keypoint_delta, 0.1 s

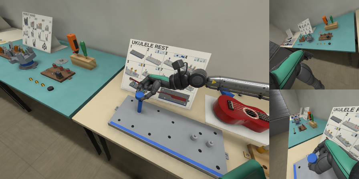R 40 331 330, -67 69 -27, -37 0 93, 20, tips 15 21 124, 15 68 126, 7 45 62, -10 43 56, -22 42 51. L -527 148 139, 1 100 0, 34 0 -94, 96, tips 15 12 123, 21 -106 124, 4 -106 125, -13 -107 122, -28 -104 102. Base. Head -20 36. Camera 474, 3 68 73, 100 -4 0

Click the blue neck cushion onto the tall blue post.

R508511499489493511500493483t500511498i501489497m500500501r500500500l500500500 L499500500 B500500500
